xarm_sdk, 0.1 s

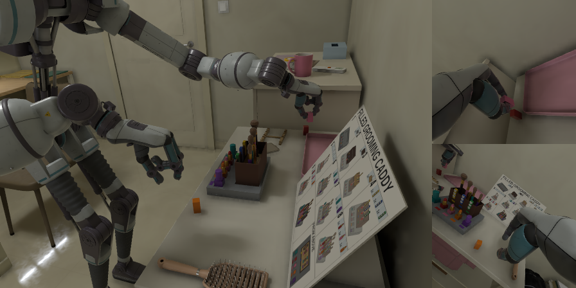R 531 -253 153, 22 4 -97, 96 17 22, 13, tips 22 34 154, 23 82 154, 9 54 93. L 845 352 107, 10 33 -94, -86 -45 -25, 6, tips 21 -38 153, 25 -73 155, 9 -55 79. Base. Camera 864 -794 528, -31 84 -44, 95 31 -7
right.set_servo_cartesian([531.0, -253.0, 153.0, 167.1, 0.1, 100.1])
right.set_gripper_position(96)
right.move_thumb(21.7, 34.2, 153.7)
right.move_index(22.9, 82.0, 154.5)
right.move_middle(8.9, 54.1, 92.6)
left.set_servo_cartesian([844.9, 351.9, 107.0, -165.1, 14.1, -58.8])
left.set_gripper_position(41)
left.move_thumb(21.3, -38.3, 153.0)
left.move_index(24.6, -73.5, 154.6)
left.move_middle(8.6, -55.3, 78.6)
base.move(0.0, 0.0, 0.0)

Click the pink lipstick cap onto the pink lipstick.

right.set_servo_cartesian([531.0, -253.1, 153.2, 167.1, 0.2, 100.0])
right.move_thumb(21.6, 33.6, 153.2)
right.move_index(22.4, 82.7, 154.9)
right.move_middle(8.9, 54.2, 92.3)
left.set_servo_cartesian([797.6, 325.5, 123.1, -165.8, 14.1, -60.9])
left.set_gripper_position(0)
left.move_thumb(22.3, -50.1, 149.7)
left.move_index(26.0, -63.2, 151.4)
left.move_middle(8.7, -55.3, 78.6)
base.move(0.1, 0.2, 0.0)
